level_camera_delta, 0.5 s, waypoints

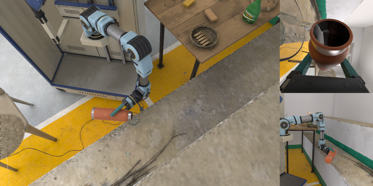R -229 1201 406, -73 4 -68, -5 -100 0, 73. Camera 1339, -6 91 42, 100 6 0

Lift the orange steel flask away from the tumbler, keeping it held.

R500504500499500493490
